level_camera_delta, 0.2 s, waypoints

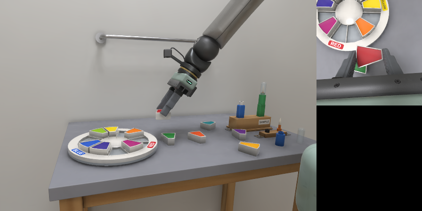R 17 136 648, -56 82 -10, -18 0 98, 50. Camera 1009, 0 19 98, 100 -2 0

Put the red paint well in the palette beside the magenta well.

R484504477500466500490
